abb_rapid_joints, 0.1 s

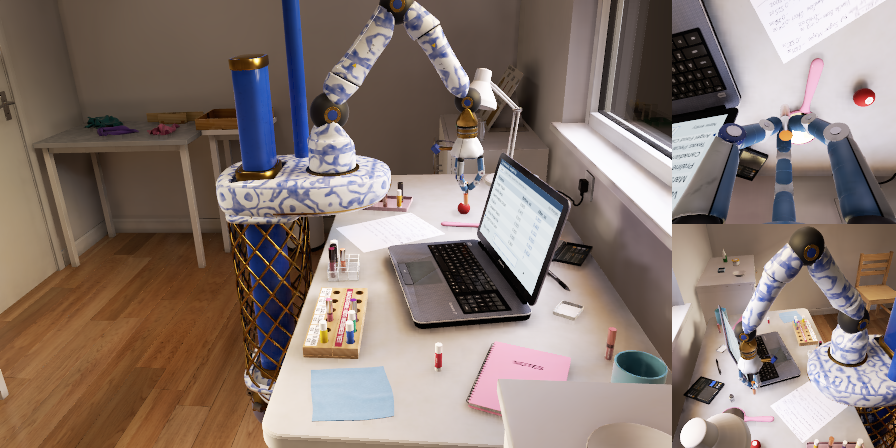R joints -18 30 -15 120 14 30 -67, 454 34 157, 1 -1 -100, 50 87 0, 9, tips 0 -11 146, 13 7 146, -10 6 146. Torso joints 574. Base. Camera 307 -1600 695, -14 92 -37, 99 13 -5
MoveAbsJ [-17.7,30.4,-14.8,120.2,14.1,30.3,-67.2], vmax, fine, tool0;
g_MoveTo 9.1;
Set_thumb [0.0,-11.4,145.9];
Set_index [12.9,7.2,145.9];
Set_middle [-10.0,5.7,146.0];
Set_torso [574.3];
Set_base [0.0,0.0,0.0];

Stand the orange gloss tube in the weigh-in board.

MoveAbsJ [-12.0,26.5,-14.8,126.9,13.2,27.9,-73.0], vmax, fine, tool0;
g_MoveTo 0.0;
Set_thumb [0.0,0.6,139.8];
Set_index [-2.3,-1.4,136.7];
Set_middle [5.1,-2.5,136.3];
Set_base [0.1,0.0,0.0];
